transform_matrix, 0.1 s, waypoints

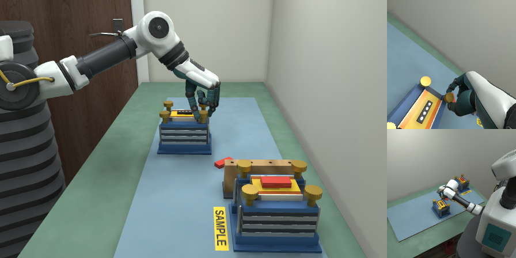R 475 -346 120, 0 -1 -100, 86 -50 1, 5, tips 6 32 124, 23 61 126, 7 44 69, -10 42 62, -21 41 56. Base. Camera 120 -961 398, 43 80 -41, 88 -47 -1
matrix: 0.505 0.863 0.002 0.475 0.863 -0.505 -0.006 -0.346 -0.004 0.005 -1.000 0.120; gripper: 0.005; thumb: 0.006 0.032 0.124; index: 0.023 0.061 0.126; middle: 0.007 0.044 0.069; ring: -0.010 0.042 0.062; little: -0.021 0.041 0.056
base: 0.000 0.000 0.000

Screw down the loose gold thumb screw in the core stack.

matrix: 0.510 0.860 0.005 0.474 0.860 -0.510 0.001 -0.345 0.003 0.004 -1.000 0.120; gripper: 0.000; thumb: 0.019 0.047 0.119; index: 0.019 0.048 0.120; middle: 0.007 0.044 0.068; little: -0.022 0.041 0.056
base: 0.000 -0.001 0.000
